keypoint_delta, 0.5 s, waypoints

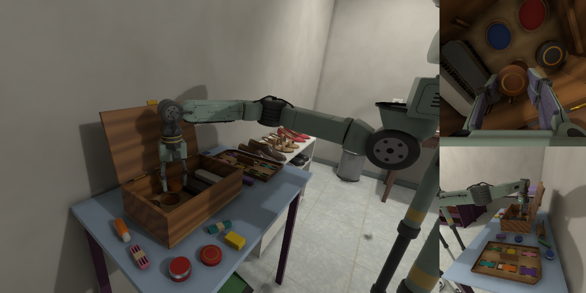R -144 375 618, 1 100 -1, -93 1 -37, 55. Base. Camera 456, 1 36 93, 100 -3 0

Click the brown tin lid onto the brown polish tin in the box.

R487515498489501498506499504 B500500500
